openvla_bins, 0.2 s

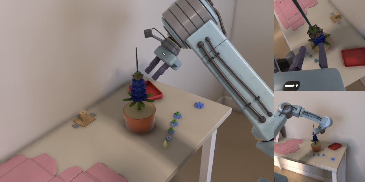R 42 -67 970, -67 74 8, -43 -47 77, 38. Camera 665, -4 -85 -53

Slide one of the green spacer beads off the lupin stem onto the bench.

121 121 121 128 128 128 134
